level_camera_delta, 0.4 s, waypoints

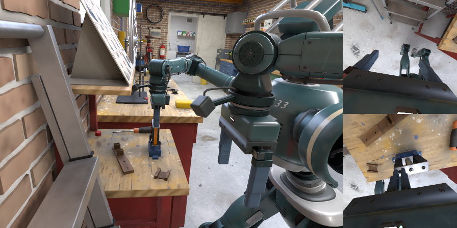R -39 302 785, 0 100 0, -14 0 99, 8. L 128 217 329, 0 100 0, -13 0 99, 110. Base. Camera 444, 2 32 95, 100 -6 0

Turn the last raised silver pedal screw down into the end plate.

R500500500500548500513 L500500500 B500500500
